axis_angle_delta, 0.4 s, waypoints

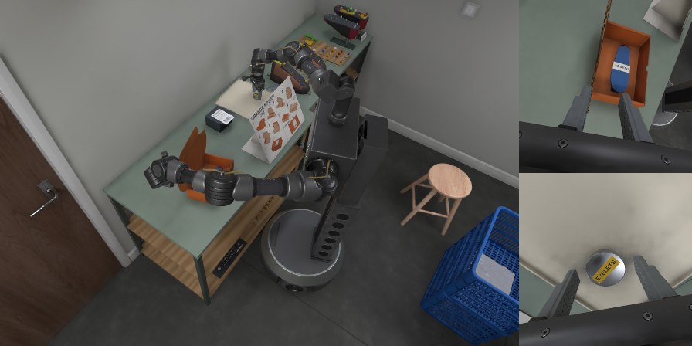R 497 -644 28, 0 0 -100, 62 -78 0, 72. L 653 235 250, -10 -64 -76, -99 4 10, 36. Base. Camera 195 1020 1443, 8 -59 -80, -97 -22 6

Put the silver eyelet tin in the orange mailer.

right position: -0.1 0.0 -1.1; rotation: -0.39 -0.88 -0.28 0.1
left position: 0.0 0.0 0.0
base: 0.0 0.0 0.0
